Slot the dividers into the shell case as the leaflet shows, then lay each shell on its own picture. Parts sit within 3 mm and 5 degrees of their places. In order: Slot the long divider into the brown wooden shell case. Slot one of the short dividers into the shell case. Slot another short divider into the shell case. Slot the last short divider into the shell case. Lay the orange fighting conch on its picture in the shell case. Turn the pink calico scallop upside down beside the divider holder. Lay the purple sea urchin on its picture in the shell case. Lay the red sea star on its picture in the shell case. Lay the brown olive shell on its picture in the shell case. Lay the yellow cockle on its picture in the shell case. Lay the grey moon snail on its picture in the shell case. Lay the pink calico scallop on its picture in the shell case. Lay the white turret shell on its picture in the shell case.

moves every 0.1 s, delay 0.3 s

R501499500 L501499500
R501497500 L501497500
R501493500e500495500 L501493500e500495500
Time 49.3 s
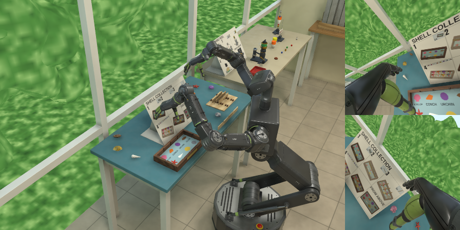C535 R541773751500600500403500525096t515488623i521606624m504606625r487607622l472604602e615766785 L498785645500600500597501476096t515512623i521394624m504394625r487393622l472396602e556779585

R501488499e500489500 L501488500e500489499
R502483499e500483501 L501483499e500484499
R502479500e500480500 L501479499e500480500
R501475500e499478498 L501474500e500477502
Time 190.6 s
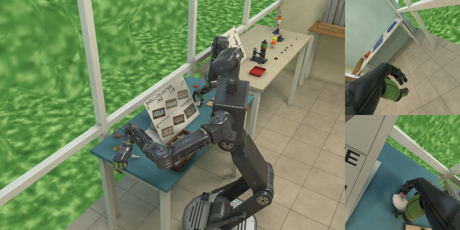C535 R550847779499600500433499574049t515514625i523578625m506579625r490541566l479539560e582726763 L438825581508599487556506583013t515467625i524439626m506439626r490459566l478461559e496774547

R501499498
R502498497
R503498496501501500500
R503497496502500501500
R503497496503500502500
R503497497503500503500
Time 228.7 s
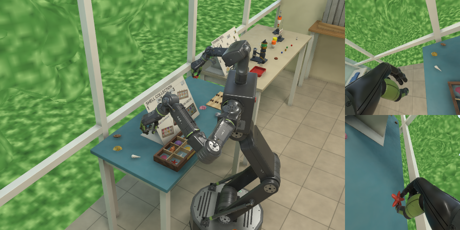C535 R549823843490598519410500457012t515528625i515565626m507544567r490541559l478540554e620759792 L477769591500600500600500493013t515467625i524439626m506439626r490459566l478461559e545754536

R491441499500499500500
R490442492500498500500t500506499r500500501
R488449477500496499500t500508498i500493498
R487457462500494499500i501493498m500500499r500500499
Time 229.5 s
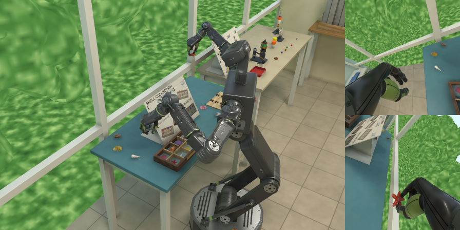C535 R540775837490598518412500452011t515528624i515565626m507544567r490541560l479540554e609759793 L476769591500600500600500493013t515467625i524439626m506439626r490459566l478461559e545754536

R488495440499491500500l500500499
R489497439499491500500r500500499
R489499440498491501500
R489500440498490501500
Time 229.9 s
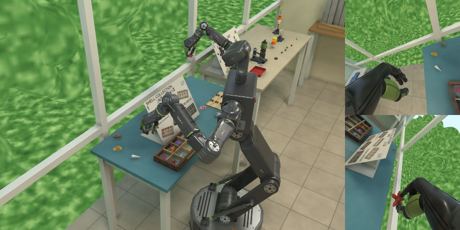C535 R535768812488598518419501442012t515528624i515565626m507545566r490542558l478541553e615757793 L477769591500600500600500493013t515467625i524439626m506439626r490459566l478461559e545754536

R490500439499490500500
R490499439499491500500e479506502
R489499440499491500500e472508500
R489499440499491500500
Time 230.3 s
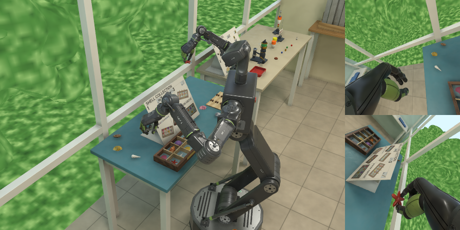C535 R529768786486598516428501431012t515528624i515565626m507545564r490542558l478541552e614758793 L477769590500600500600500493013t515467625i524439626m506439626r490459566l478461559e545754536

R490500440499491500500t500505499i501494499m500500501l501500500
R491499441499491500500i501495499m500499502r500500501l501500501
R491499441499491500500r500500502l501499502
R491499441500491500500m500499502
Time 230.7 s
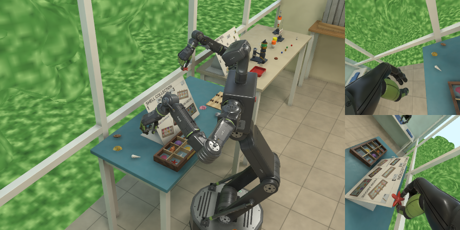C535 R524768760484598514438501422012t515528624i515565626m507545564r490542558l478541552e602762793 L477769590500600500600500493013t515467625i524439626m506439626r490459566l478461559e545754536

R491499441500491501500
R490499441499491501500
R490499441499491500500
R491499443500491500500 L501499500
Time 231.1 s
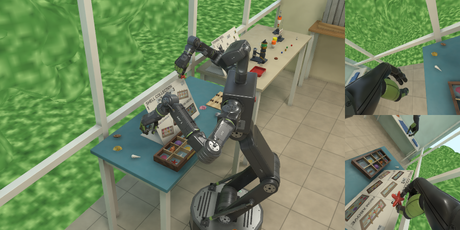C535 R519768734483598511449501414012t515528624i515565626m507544566r490542559l479540554e581765789 L477769590500600500600500493013t515467625i524439626m506439626r490459566l478461559e545754536

R492499447500492501500
R493499451499493501500e467491473
R493499453499493500500t501506499i501493499e480467484 Le499502501
R493499455500493500500t501507498i501492498e487453488
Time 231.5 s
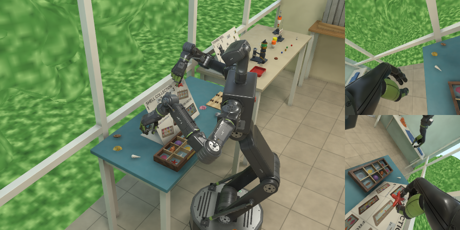C535 R513768708482598509461501408011t515528624i515565626m507543567r490542560l479540554e559765778 L476769590500600500600500493013t515467625i524439626m506439626r490459566l478461559e545754536

R493498455499493501500t501508498m500501499r500500499l500501499e485459481
R492499450499492501500t501509498i501491498m500501498e477478470
R490500445499492501500t501508498r500500498l500501498e471489458
R490499442499492500500
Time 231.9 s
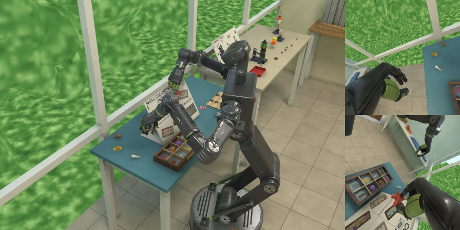C535 R509768686481598508471502404011t515528624i516565626m507543567r490542560l479540554e548752768 L476769590500600501600500493013t515467625i524439626m506439626r490459566l478461559e545754536

R490499442499491500500
R491502443499491501500
R492507445499492501500
R495518449499493501500
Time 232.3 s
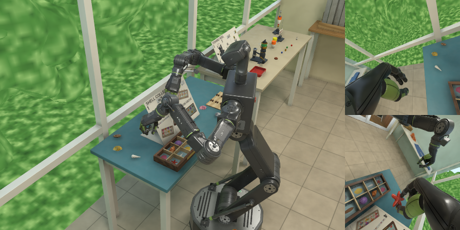C535 R505768661480598505483501401012t515528624i516565626m507544565r490542558l478541552e537745751 L476769590500600500600500493013t515467625i524439626m506439626r490459566l478461559e545754536

R498531454499493501500e492505462
R501542464499495501500e497495474
R503550476499497501500e499496484
R506555486e497516490
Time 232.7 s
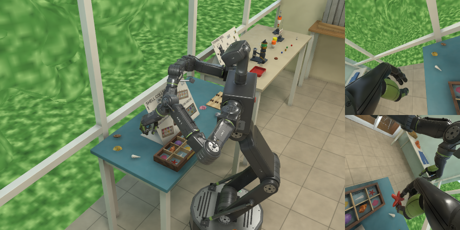C535 R500772637480598503496502400012t515528624i516565626m507544565r490542558l478541552e529745729 L476769590500600501600500493013t515467625i524439626m506439626r490459566l478461559e545754536

R508557492e496533494
R509558495e497539496
R509558496i500493498e500552496 Le502498499
R510556496499499500500t501507499e505563495
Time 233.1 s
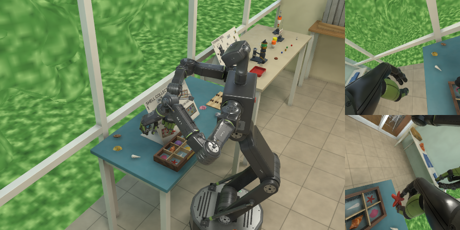C535 R501794624479598502501502400012t515528624i516565626m507544565r490542558l478541552e527747720 L476769590500600501600500493013t515467625i524439626m506439626r490459566l478461559e545754536

R509552496t501506499i500494498m500500501r500500501l501500501e510562494
R506542498t501505499i501495499l501499501e512550494
R504530499t501506499m500500502r500500502l501499502e511536495
R503518500e507520496
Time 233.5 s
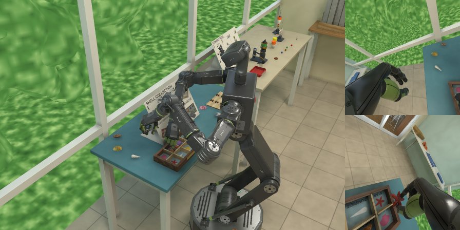C535 R504820621480598500502501400012t515528624i515565626m507544565r490542558l478541552e528769719 L476769590500600501600500493013t515467625i524439626m506439626r490459566l478461559e545754536

R502510500
R501503501
hold
hold
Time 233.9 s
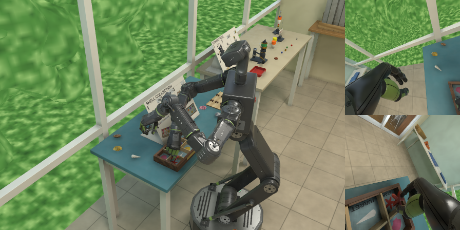C535 R506835620479598500502501400012t515528625i515565626m507544567r490542560l479540554e532786717 L476769590500600501600500493013t515467625i524439626m506439626r490459566l478461559e545754536

hold
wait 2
R502499502
hold
hold
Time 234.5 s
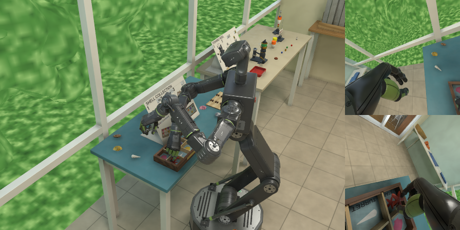C535 R506836620479598500502501400012t515528625i515565626m507544567r490542560l479540554e532786717 L476769590500600501600500493013t515467625i524439626m506439626r490459566l478461559e545754536

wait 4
R502503501500499501500
R503507500500498501500
R502510500e505512497
R502512500e508518496
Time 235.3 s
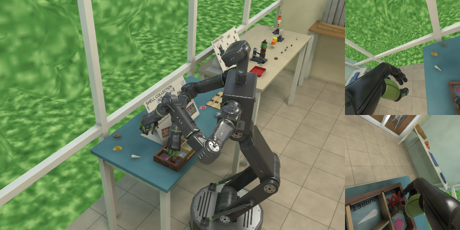C535 R506836621479598500502501400012t515528625i515565626m507544567r490542560l479540554e532786717 L476769590500600501600500493013t515467625i524439626m506439626r490459566l478461559e545754536

R502511501e506514496
R501508501
R501506501
R501504500
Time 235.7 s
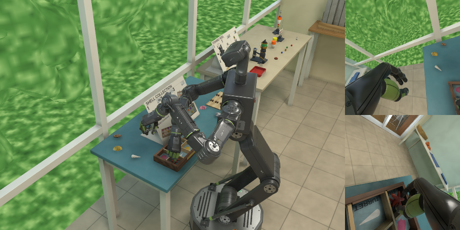C535 R507841620479598500504501400012t515528625i515565626m507544567r490542560l479540554e534791717 L476769590500600501600500493013t515467625i524439626m506439626r490459566l478461559e545754536

R501502500t499505499m499499501
hold
R502500501
hold
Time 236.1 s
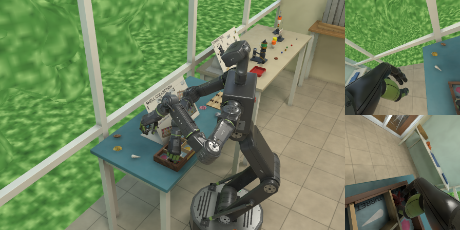C535 R507844620479598500504501400012t515528625i515565626m507544567r490542560l479540554e535793716 L476769590500600501600500493013t515467625i524439626m506439626r490459566l478461559e545754536

R501499501
hold
hold
R501498501
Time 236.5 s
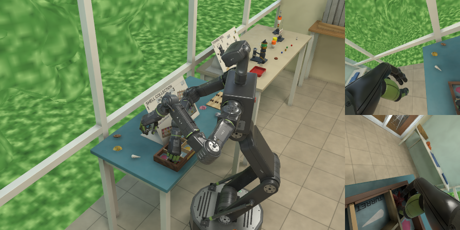C535 R507844620479598500504501400011t514528625i515565626m506543568r490542560l479540554e536794716 L476769590500600501600500493013t515467625i524439626m506439626r490459566l478461559e545754536

hold
R501498500500501500500t501506499
R502498500500503500500
R502498500500504501500
R502499501500503501500
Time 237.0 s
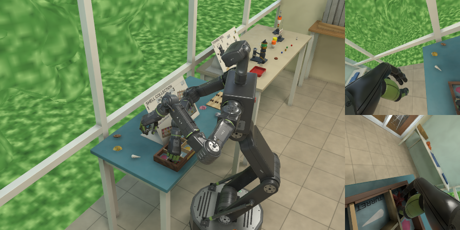C535 R507844621479598500504501400011t514528625i515565626m506543568r490542560l479540554e535793716 L476769590500600501600500493013t515467625i524439626m506439626r490459566l478461559e545754536

R502500501
R501501501
R501502501
R501502501
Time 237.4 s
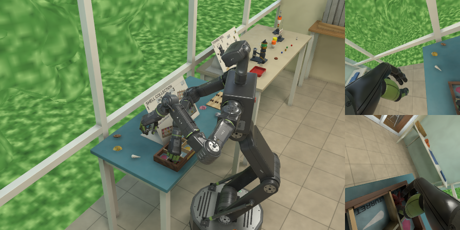C535 R507844620478598501499501400011t514528625i515565626m506543568r490542560l479540554e536794716 L476769590500600501600500493013t515467625i524439626m506439626r490459566l478461559e545754536

R501502501
R501499501
hold
hold
hold
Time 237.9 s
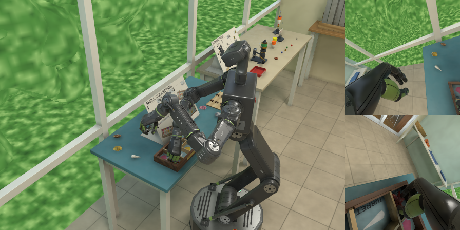C535 R507845620478598501499500400011t514528625i515565626m506543568r490542560l479540554e536794716 L477769590500600501600500493013t515467625i524439626m506439626r490459566l478461559e545754536

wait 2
Rt501503499i500497499
Rt500499500i500499500
Rt500498500i500502500
hold
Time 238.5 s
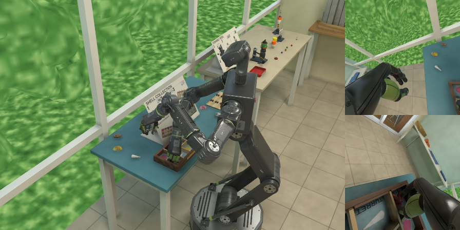C535 R507844620478598501499501400011t514528625i515565626m506543568r490542560l479540554e536794716 L476769590500600501600500493013t515467625i524439626m506439626r490459566l478461559e545754536

R501495501
R501487500i500502500
R501477500
R502467500
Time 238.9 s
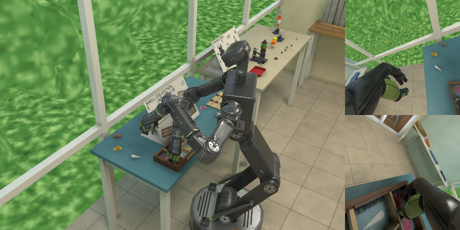C535 R507844620478598501499501400014t514526625i515566626m506543568r490542560l479540554e536794716 L476769590500600501600500493013t515467625i524439626m506439626r490459566l478461559e545754536

R501466501t500501500m500500502r500500502l500500502
R501472501i499499500r500498503l500499504
R501480501m500500502r500499504l500499504
R501487500i500498500m500500502r500499503
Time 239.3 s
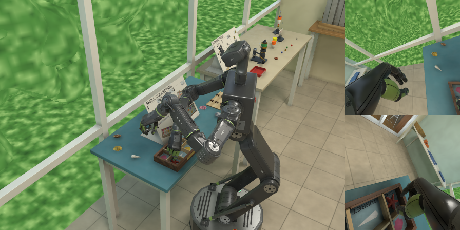C535 R507834620478598501499501400015t514526625i515568626m506543568r490542560l479540554e534790717 L476769590500600501600500493013t515467625i524439626m506439626r490459566l478461559e545754536

R501493500m500500502r500500502l500500502
Rm500500502r500500502
Rm500500502
Rm500500502
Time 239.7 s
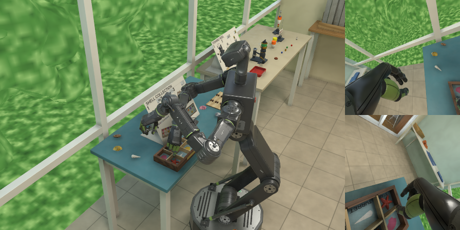C535 R507826620478598501499501400013t515527625i515567626m506543570r490540564l479539558e532786717 L476769590500600501600500493013t515467625i524439626m506439626r490459566l478461559e545754536

Rm500500502
Rm500501502 B501502496
B503507485
B507514469
B511520454
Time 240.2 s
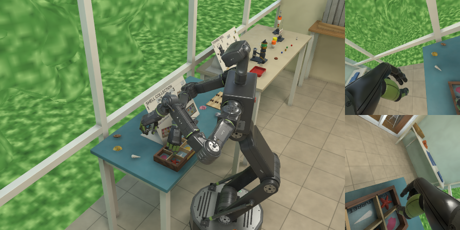C535 R507826620478598501499501400013t515527625i515566626m506543573r490540566l478539560e532786717 L476769590500600501600500493013t515467625i524439626m506439626r490459566l478461559e545754536

B514525443
R499500501 B516529436
B517531432
B517530432
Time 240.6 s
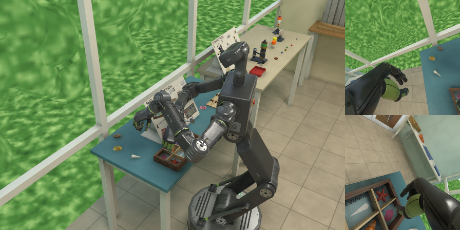C535 R498826625478598503488501401013t515527625i515566626m506544574r490540566l478539560e533786718 L465769598500600501598500482013t515467625i524439626m506439626r490459566l478461559e531754536

B515527437
B513523446
B510518459
B506512474
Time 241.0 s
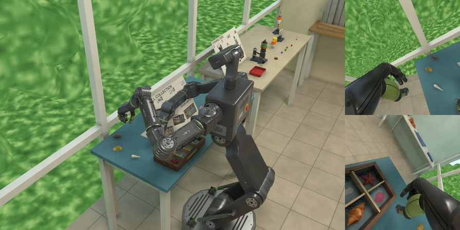C535 R482826636480598508468501405013t515527625i515566626m506544574r490540566l478539560e536786720 L444769617500600501593500462013t515467625i524439626m506439626r490459566l478461559e497754543

B502505489
hold
R503498500500500500500
hold
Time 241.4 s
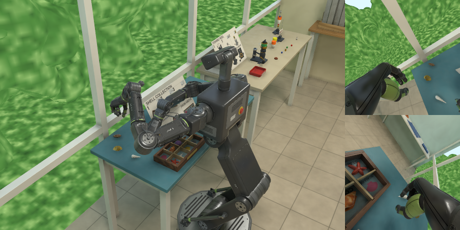C535 R475826644481598510458501409013t515527625i515566626m506544574r490540566l478539560e539786722 L435769629500600500588500452013t515467625i524439626m506439626r490459566l478461559e476754551

hold
hold
hold
hold
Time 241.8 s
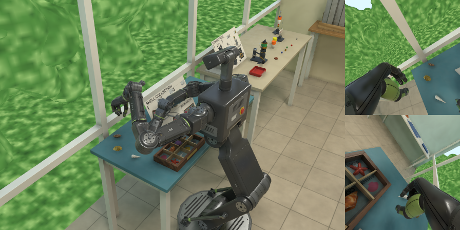C535 R476826644481598510458501409013t515527625i515566626m506544574r490540566l478539560e539786722 L436769629500600500588500452013t515467625i524439626m506439626r490459566l478461559e476754551

hold
hold
hold
Lt500505500i499494501m500504497
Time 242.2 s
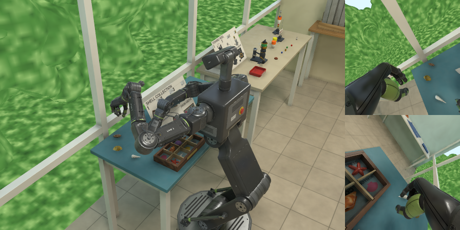C535 R476826644481598510458501409013t515527625i515566626m506544574r490540566l478539560e539786722 L436769629500600501588500452013t515467625i524439626m506439626r490459566l478461559e476754551

Lt500518502i498479503m499514485
Lt500534501i496466501m499520466
Lt501538498i494464497m500513457
Lt501529496i493475495
Lm501499485
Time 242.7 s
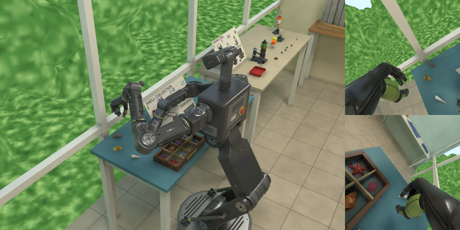C535 R476826644481598510458501409013t515527625i515566626m506544574r490540566l478539560e539786722 L436769629500600501588500452019t514472626i523432627m506444621r490459566l478461559e476754551

Lm500500495
Lm500499496
R501497500 L501499501t500495501i500505501
R502490500500497500500e496488502 L500503504500502500500t500489502i500511502
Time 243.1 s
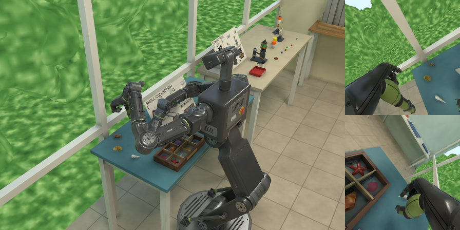C535 R476826644481598510458501409013t515527625i515566626m506544574r490540566l478539560e539786722 L436769629500600501588500452069t515511624i516395624m506457579r490459566l478461559e476754551

R502479500500493500500e492474504 L499508508500504500500t500486501i500513501
R501465501500489500500e490459506 L497513513500507500500t499487500i499514500
R501452502500485500500e490447506 L495519518500511500500t499490500i499512500
R502444503500482500500e493441505 L494525523500513500500t500488500i500512500
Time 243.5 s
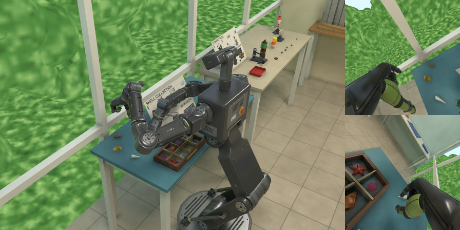C535 R476824644481598509460501408013t515527625i515566626m506544574r490540566l478539560e538784722 L435770630500600501587500451064t515507624i516400625m506456575r490459566l478461559e476754551

R503442505500479500500e496443500 L492528526500515501500t500487500i500513500e496507505
R507443512500475499500e500452499 L492530528500516501500t500489500i500512500e490507512
R511446519499470499500e503462500 L491530529501516500500t500491500i500505500
R515457526499467499500e504471500 L491531529501516500500t500493500i500505500
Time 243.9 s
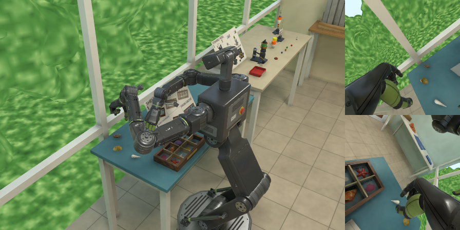C535 R476805644479598505480501402013t515527625i515566626m506544574r490540566l478539560e534762725 L433778637501600500579499439041t515492625i515416625m506456575r490459566l478461559e474756554

R517463530500467499500e503474498 L491529528500516501500t500499499i500505499m500500499r500500499
R519472533501467498500e503479497 L492531528500516501500t500498500i500503500m500500499r499500500
R520477535501466498500e503481496 L492531528501516500500t500497499i500503499
R521482537501466498500e502486496 L491530528501515500500t500498500i500499500m500500501
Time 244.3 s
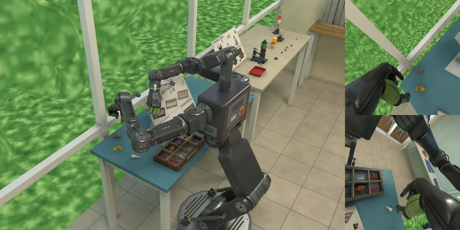C535 R480783651479598496524501403013t514527625i515566626m506544574r490540566l478539560e536744726 L428792650501600500562500421023t515480625i515426625m506457574r490459566l478461559e469759561

R522486539502466498500e502487496 L491530528501515501500t500497500i500504500m500499500
R523490540502466498500e503489498 L491530528501516501500t500501500i500498500m500500501r501500500
R524492541502466499500e505487501 L491530528500516501500t500496500i500503500m500500499r501500499l501500499
R524494542503466499500e507486503 L491530527500515501500t500501500i500498500m500500501r501500500l501500500
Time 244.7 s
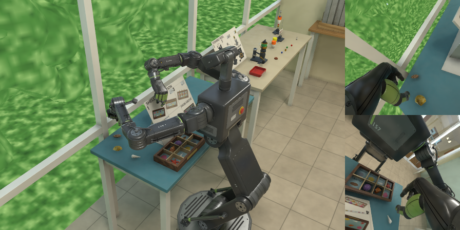C535 R488772666485598488568501427013t514527625i515566626m506544574r490540566l478539560e538735726 L423807662501600500541499409018t515477624i515430625m506457574r490460566l478461559e464764572

R524496542504466499500e514469498 L492529526501514501500
R525498543504467499500e521453492 L494526520501512501500r500500501
R526498544503467500500e525453491 L496522514500509501500
R527499544503466500500e524467498 L499517509500505501500
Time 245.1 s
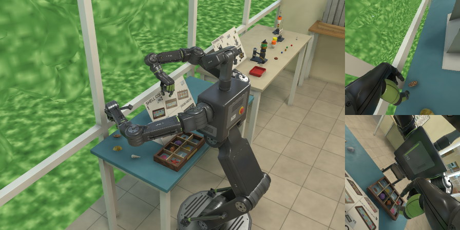C535 R498768683494599485595501470013t514527625i515566626m506544574r490540566l478539560e541729728 L419821675500600499518499402016t515475624i515431625m506457574r491460566l479461559e460771587

R527500545503466500500e523480508 L501512505500503501500
R526501545503466500500e525489518 L500507502
R526501545503466500500e529489519 L500504501
R526501545503466501500e534486517
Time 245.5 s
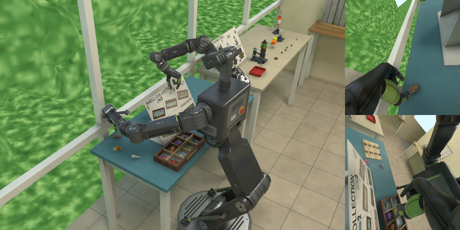C535 R509767701501599487598502520013t514527625i515566626m506544574r490540566l478539560e552710726 L416832682500600500504500400019t515477624i515429625m506456575r491460566l479461559e460777598

R526500544503467501500e540483515
R527500543503467502500e544490519
R527500544502466502500e549500527
R526500545502466502500e553509531
